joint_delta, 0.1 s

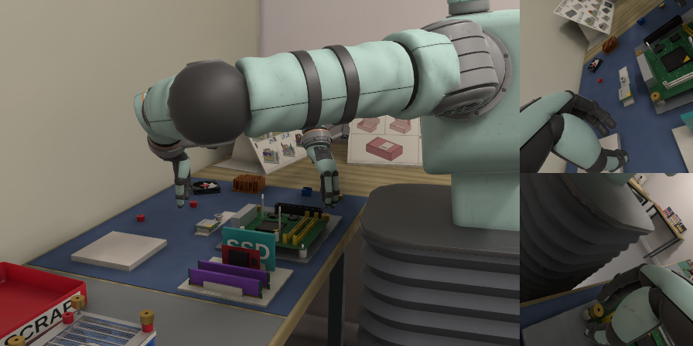R joints 35 64 -48 130 114 -79 -33, 278 -154 63, 0 -1 -100, -42 91 -1, 28, tips 12 19 104, 20 59 105, 5 60 105. L joints 76 58 -74 101 107 -52 -2, 497 100 130, 0 0 -100, -35 94 0, 28, tips 13 -19 105, 20 -60 106, 6 -59 105. Torso joints 255. Base. Camera 82 979 449, 28 -92 -27, -96 -29 0

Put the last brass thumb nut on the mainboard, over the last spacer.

R456585547496574508404501t500500500i500500500m500500500 L500500500500499500501501t500501500i500500500m500500500 B500500500
